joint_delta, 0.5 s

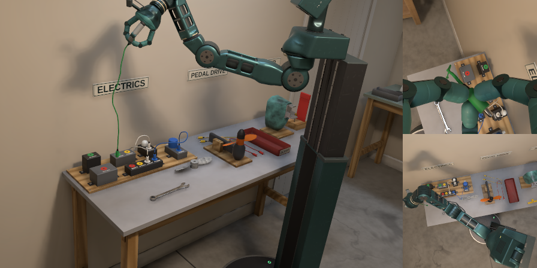R joints 16 92 60 48 -107 112, 704 -89 1441, 57 -7 -82, -27 -96 -10, 9, tips 0 -10 136, 12 7 137, -12 7 137. Torso joints 728. Base. Camera 786 1431 1773, -22 -89 -41, -97 21 9

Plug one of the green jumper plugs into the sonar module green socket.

R500499502501500501491t500503498i487495490m514497490 B500500502
